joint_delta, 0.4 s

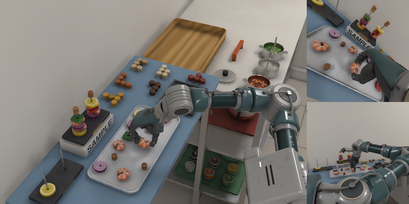R joints 112 65 -96 111 81 -70 40, 543 -222 28, 0 0 -100, 99 16 0, 35, tips 15 19 124, 24 69 125, 7 69 125, -10 42 58, -22 41 52. Torso joints 457. Base. Camera 27 513 957, 42 -64 -65, -83 -55 0

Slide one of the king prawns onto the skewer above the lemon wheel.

R540377513428530460545486t501508499i499496499m500497499r500500500l501499500 T498 B500500500
